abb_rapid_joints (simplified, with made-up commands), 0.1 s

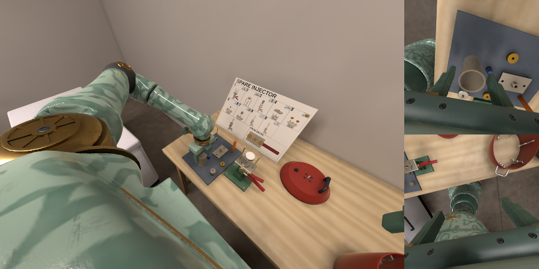R joints 145 42 -105 129 161 -101 111, 306 -149 430, 0 0 -100, 0 -100 0, 110. L joints 88 63 -117 118 88 -72 -9, 362 303 73, 0 -1 -100, 100 0 -1, 60. Torso joints 347. Base. Camera 118 56 622, 47 47 -75, 71 -70 0
T_ROB_R: MoveAbsJ [145.0,41.8,-105.2,128.7,160.8,-101.1,110.9], v10, fine, tool0;
T_ROB_R: g_MoveTo 110.0;
T_ROB_L: MoveAbsJ [87.6,63.3,-117.4,117.7,88.4,-71.6,-9.2], v10, fine, tool0;
T_ROB_L: g_MoveTo 59.9;
Set_torso [347.5];
Set_base [0.0,0.0,0.0];

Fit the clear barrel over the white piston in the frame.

T_ROB_L: MoveAbsJ [86.8,62.9,-117.4,117.0,87.6,-70.8,-9.3], v50, fine, tool0;
Set_base [0.1,0.0,0.0];
